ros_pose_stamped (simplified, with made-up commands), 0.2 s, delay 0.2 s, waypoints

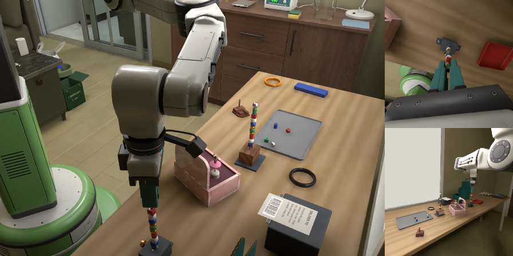R 183 -614 951, 0 0 -100, -44 -90 0, 11. Base. Camera 60 -1052 1413, 36 75 -56, 90 -43 0
pose: {position: {x: 0.1825, y: -0.6141, z: 0.9507}, orientation: {x: 0.974, y: -0.225, z: 0.001, w: 0.002}}
gripper: {position: 0.0112}
base: {forward: 0.0000, left: 0.0000, turn_left: 0.000}

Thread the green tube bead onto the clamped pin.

pose: {position: {x: 0.1825, y: -0.6141, z: 0.9347}, orientation: {x: 0.974, y: -0.224, z: 0.001, w: 0.003}}
gripper: {position: 0.0086}
base: {forward: 0.0000, left: -0.0002, turn_left: 0.001}
